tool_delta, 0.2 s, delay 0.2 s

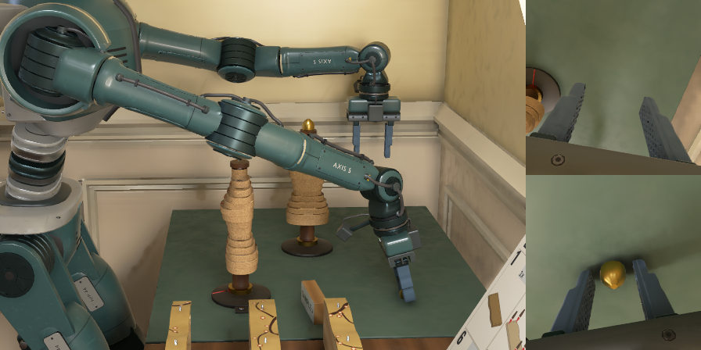R 259 628 1449, 26 97 1, -4 0 100, 39. L 237 463 1822, 0 100 0, 100 0 1, 55. Base. Camera 644, 0 27 96, 100 0 0

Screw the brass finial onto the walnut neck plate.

R500500501500500500480 L500500500 B500500500
